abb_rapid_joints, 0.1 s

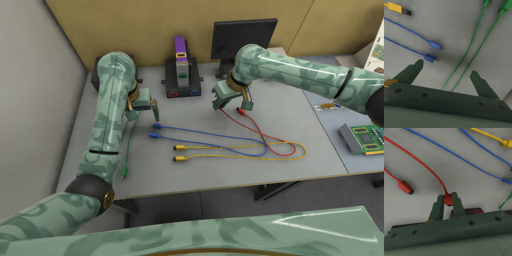R joints 69 36 -81 89 95 -79 51, 520 -139 67, 12 26 -96, -39 90 20, 20. L joints 33 -6 -12 89 70 -160 84, 487 140 66, 0 0 -100, 0 100 0, 110. Torso joints 354. Base. Head -5 59. Camera 128 -6 575, 52 -5 -86, -9 -100 0
T_ROB_R: MoveAbsJ [69.0,35.9,-80.8,88.6,94.7,-78.6,51.3], vmax, fine, tool0;
T_ROB_R: g_MoveTo 19.7;
T_ROB_L: MoveAbsJ [33.1,-6.0,-12.0,89.3,70.3,-159.5,83.6], vmax, fine, tool0;
T_ROB_L: g_MoveTo 110.0;
Set_torso [353.9];
Set_base [0.0,0.0,0.0];
Set_head [-5.1,58.7];

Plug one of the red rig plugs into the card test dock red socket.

T_ROB_R: MoveAbsJ [71.6,26.5,-85.2,88.0,90.2,-83.7,72.6], vmax, fine, tool0;
T_ROB_R: g_MoveTo 0.0;
Set_base [-0.2,-0.1,0.0];
